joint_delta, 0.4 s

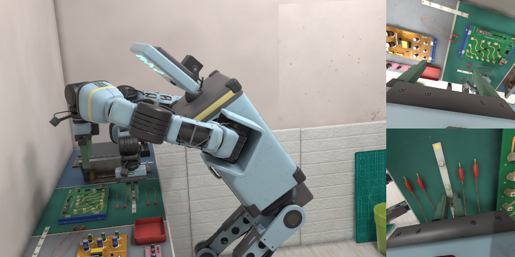R joints 139 5 -113 107 -79 65 6, 401 32 795, 0 0 -100, 100 0 0, 13. L joints 151 39 -98 93 -68 99 -126, 526 212 1022, 0 0 -100, 0 -100 0, 110. Torso joints 311. Base. Camera 356 1505 1411, -13 -96 -24, -99 15 -6

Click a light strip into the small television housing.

R562528574500584571468487 L498500499500499499500500 T501 B500500500
